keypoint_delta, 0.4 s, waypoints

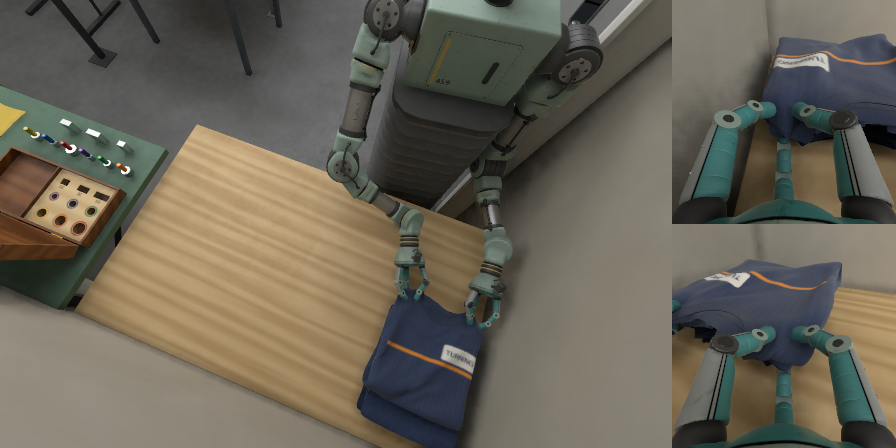R 267 951 98, -2 19 -98, -86 49 11, 22, tips 0 -20 147, 16 9 147, -16 9 147. L 460 952 21, -35 21 -91, -84 -49 21, 22, tips 0 19 147, 17 -10 147, -16 -10 147. Base. Camera 1822, 4 94 33, 100 -4 0

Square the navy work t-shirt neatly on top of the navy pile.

R500503500481511502519490498t500510500i493495500m508496500 L499503500514508496486491503t500491500i492505500m508504500 B500500500
